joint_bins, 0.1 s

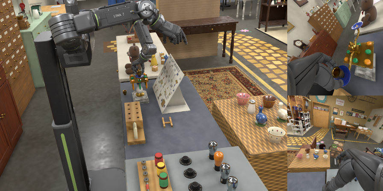R joints 3 113 9 111 101 -49 64, 502 -361 623, 21 44 -87, 90 -44 0, 53, tips 12 -5 104, 12 84 105, 5 37 62, -8 34 55, -18 33 50. L joints 99 29 -139 103 108 -78 -155, 373 220 259, 0 1 -100, 80 -60 0, 34, tips 12 -16 104, 19 -64 106, 5 -61 105, -9 -36 48, -18 -35 44. Torso joints 919. Base. Camera 286 -1462 961, 6 89 -46, 99 -10 -7

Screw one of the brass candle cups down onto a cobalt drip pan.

128 128 128 128 128 128 128 167 128 128 128 128 128 128 128 128 128 128 128 128 128 128 128 125 138 131 124 142 137 151 111 128 128 128 128 128 128 128 128 128 128 129 131 129 129 130 128 128 128 128
